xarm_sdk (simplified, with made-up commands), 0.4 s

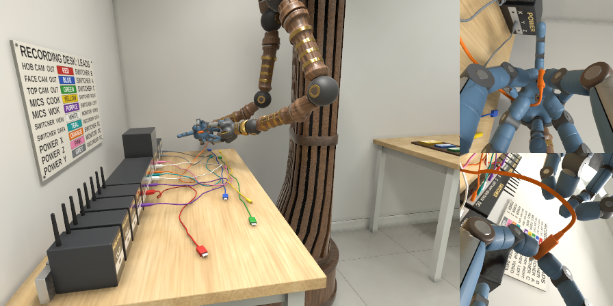R 503 -21 165, 1 100 7, 13 -8 99, 7, tips 0 -10 162, 115 0 177, -1 17 162, -115 0 177. L 439 23 172, 87 -46 -18, 45 58 68, 31, tips 0 25 179, 25 0 179, 0 -26 179, -26 0 179. Base. Camera 219 1488 436, 7 -97 -25, -100 -7 -3
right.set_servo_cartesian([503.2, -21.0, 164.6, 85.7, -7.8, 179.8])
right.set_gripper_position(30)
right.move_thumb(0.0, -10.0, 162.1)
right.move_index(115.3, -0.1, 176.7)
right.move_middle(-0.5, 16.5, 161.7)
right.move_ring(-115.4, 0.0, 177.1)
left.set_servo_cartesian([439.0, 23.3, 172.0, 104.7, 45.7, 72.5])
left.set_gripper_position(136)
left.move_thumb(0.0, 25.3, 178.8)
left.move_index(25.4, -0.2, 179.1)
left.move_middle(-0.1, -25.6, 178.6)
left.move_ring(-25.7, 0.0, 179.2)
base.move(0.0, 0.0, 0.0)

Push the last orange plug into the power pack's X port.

right.set_servo_cartesian([502.8, -22.1, 164.2, 86.0, -7.9, 179.9])
right.set_gripper_position(0)
right.move_thumb(0.0, -4.6, 158.1)
right.move_middle(-0.5, 8.8, 156.9)
left.set_servo_cartesian([435.8, -0.8, 176.3, 102.6, 44.9, 68.6])
left.set_gripper_position(139)
left.move_index(25.4, -0.1, 179.1)
left.move_middle(-0.1, -25.7, 178.6)
left.move_ring(-25.5, 0.0, 179.1)
base.move(0.1, -0.1, 0.0)
